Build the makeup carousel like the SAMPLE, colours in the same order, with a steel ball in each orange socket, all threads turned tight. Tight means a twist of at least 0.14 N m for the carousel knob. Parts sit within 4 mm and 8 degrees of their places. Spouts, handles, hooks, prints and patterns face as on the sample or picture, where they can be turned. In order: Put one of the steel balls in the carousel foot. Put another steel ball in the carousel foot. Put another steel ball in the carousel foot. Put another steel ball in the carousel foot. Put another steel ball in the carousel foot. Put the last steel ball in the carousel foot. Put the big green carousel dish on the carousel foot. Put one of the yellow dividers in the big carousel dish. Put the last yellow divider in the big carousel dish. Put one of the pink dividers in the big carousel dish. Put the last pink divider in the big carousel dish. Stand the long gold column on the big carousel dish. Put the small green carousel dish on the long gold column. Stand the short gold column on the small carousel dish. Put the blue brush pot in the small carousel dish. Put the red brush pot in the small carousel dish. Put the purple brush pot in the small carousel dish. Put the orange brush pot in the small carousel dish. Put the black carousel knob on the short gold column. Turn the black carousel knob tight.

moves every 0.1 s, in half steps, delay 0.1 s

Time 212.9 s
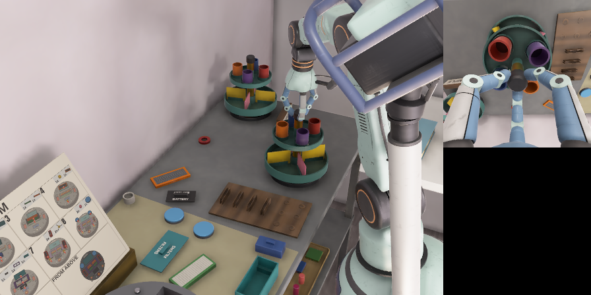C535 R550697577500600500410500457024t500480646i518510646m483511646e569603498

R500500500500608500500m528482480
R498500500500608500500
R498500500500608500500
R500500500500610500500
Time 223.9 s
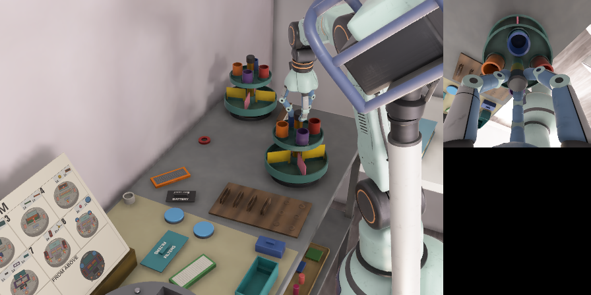C535 R549698577500600500594500466024t500480646i519509646m484511646e569604499

R500500500500492502500
hold
hold
hold
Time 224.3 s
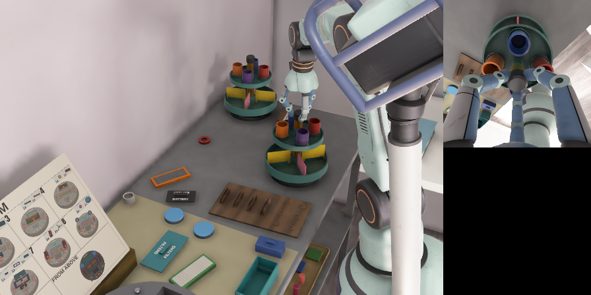C535 R549698577499600500594501467024t500480646i518510646m483511646e569603498

R500502500500512500500
R500502500500522500500
R500502502500516500500
hold
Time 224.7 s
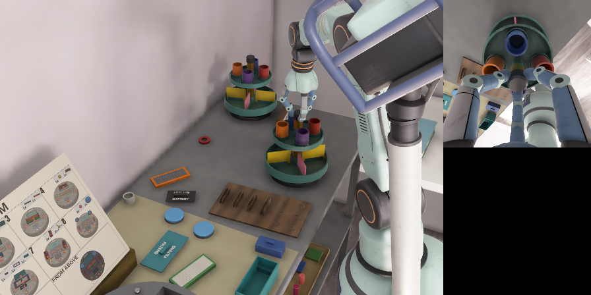C535 R549698577499600501591501459024t500480646i519509646m484511646e569603498

Ri469487480m524479481
hold
Rt500518491i476490486m520485487
R500500500t500506498i491496497m507494497
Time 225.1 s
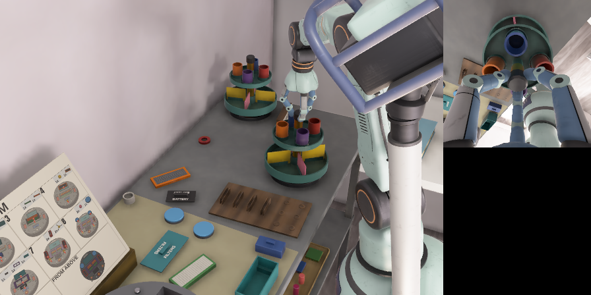C535 R549698577499600501591501458025t500480646i519509646m483511646e569603498

Rt500499500i501500500m499500500
R500498502t500497500i502501500m497501500
R500494502t500495500i504502500m496502500
R500484500t500483500i514509500m485508500
R498470498i512509500m484508500
R489454496t500490500m489505500
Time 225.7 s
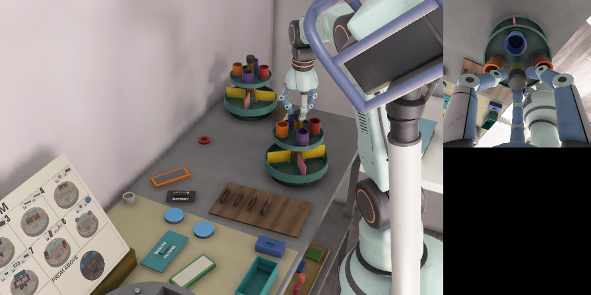C535 R549696577499600501590501457039t500472647i525512647m478515646e569603498

R472440496500496500500i503503500m496501500
R445446491500486500500
R419458487498478500500
R404474484498476500500
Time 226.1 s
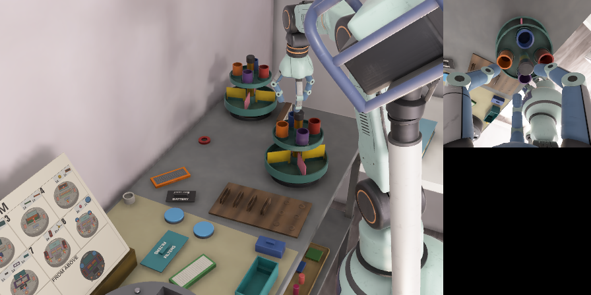C535 R543685576499600501592501462060t500462647i533519647m467519647e569602495

R401486484500476500500
R411492484500480500500
R430498486498484500500
R451500492498488502500
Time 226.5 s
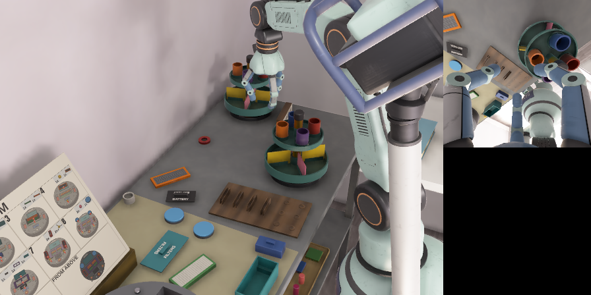C535 R522681572500600500598500478060t500462647i533519647m467519647e564604497

R471500496500492502500
R487500499
hold
hold
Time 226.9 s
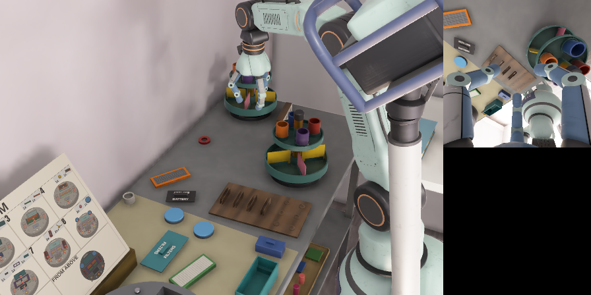C535 R515680570500600500599500484060t500462647i533519647m467519647e562605498

hold
hold
hold
hold
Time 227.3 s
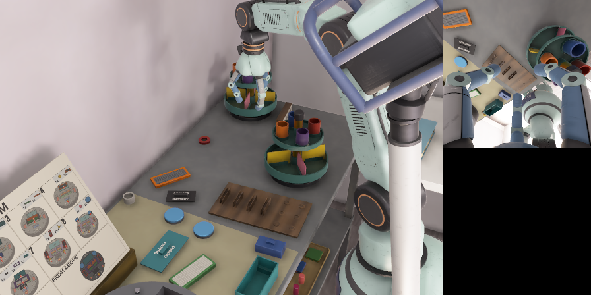C535 R515681570499600500599501484060t500462647i533519647m467519647e562605498

hold
hold
hold
hold
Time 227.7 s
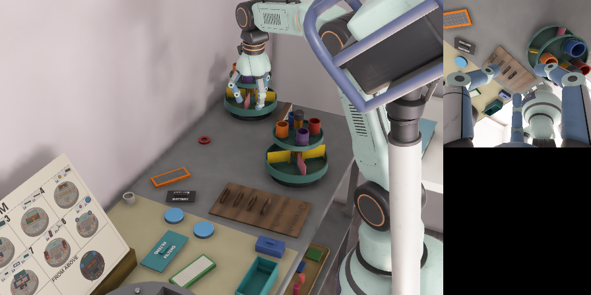C535 R515681570499600500599501484060t500462647i533519647m467519647e562605498

done
